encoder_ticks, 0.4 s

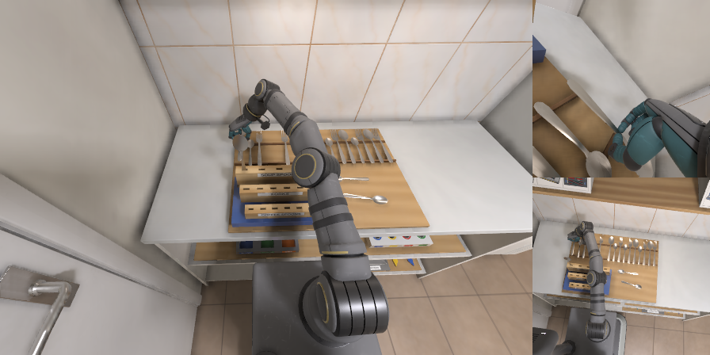R joints -2 69 43 31 -7 74 -73, 601 233 46, 3 -3 -100, 1 100 -3, 0, tips 15 30 90, 16 46 91, 6 37 56. Torso joints 451. Base. Head -2 53. Camera 14 157 594, 60 -2 -80, -3 -100 0
2024,2832,2543,2397,1967,2888,1216,0,15,30,90,16,46,91,6,37,56,451,0,0,2048,2026,2652

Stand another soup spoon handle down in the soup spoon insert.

2019,2829,2542,2383,1968,2902,1220,1,16,32,89,16,45,90,6,37,56,451,0,0,2048,2026,2652
